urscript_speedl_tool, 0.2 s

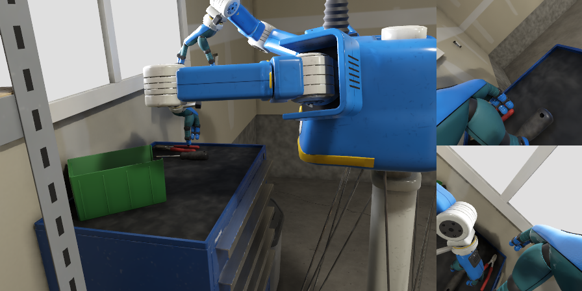R -79 142 1300, 0 100 0, -94 0 33, 96, tips 15 -12 123, 21 106 124, 4 106 125. L -116 383 1285, 0 100 0, -26 0 -97, 55, tips 15 -12 124, 21 -82 126, 4 -82 126. Camera 461, -2 31 95, 100 7 0

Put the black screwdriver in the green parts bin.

speedl(in_tool([0.000, 0.000, 0.000, 0.00, 0.00, 0.00]), a=5) # right
rq_move(0) # right
set_thumb([0.000, 0.000, 0.000]) # right
set_index([0.000, 0.000, 0.000]) # right
set_middle([0.000, 0.000, 0.000]) # right
speedl(in_tool([0.000, 0.000, 0.000, 0.00, 0.00, 0.00]), a=5) # left
rq_move(107) # left
set_thumb([0.000, 0.000, 0.000]) # left
set_index([0.000, 0.000, 0.000]) # left
set_middle([0.000, 0.000, 0.000]) # left
